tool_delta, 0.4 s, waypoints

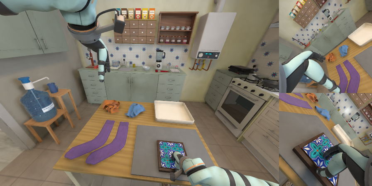R 204 578 253, 2 100 0, 3 0 100, 36, tips 12 16 104, 19 64 105, 3 65 105. L -114 96 303, 0 100 0, 13 0 -99, 81, tips 13 10 103, 18 -89 104, 3 -90 105. Base. Camera 622, 1 48 88, 100 -2 0

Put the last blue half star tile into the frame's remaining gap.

R500500494500500500526t500485500i499518500m500516500 L500499499 B500499501
